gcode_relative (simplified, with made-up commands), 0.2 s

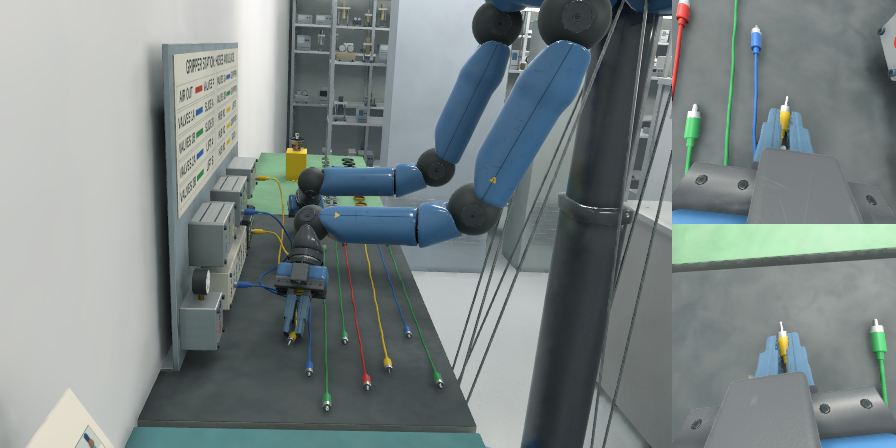R 523 -435 18, 12 -70 -71, -99 -17 0, 11. L 525 243 18, 13 70 -71, 98 -18 0, 11. Base. Camera 509 1245 529, -5 -96 -29, -100 4 5

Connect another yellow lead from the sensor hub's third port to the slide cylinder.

T1 G91 G1 X0.0 Y0.0 Z0.0 A0.0 B0.0 C0.0 S0.0
T2 G91 G1 X0.0 Y0.0 Z0.0 A0.0 B0.0 C0.0 S0.0
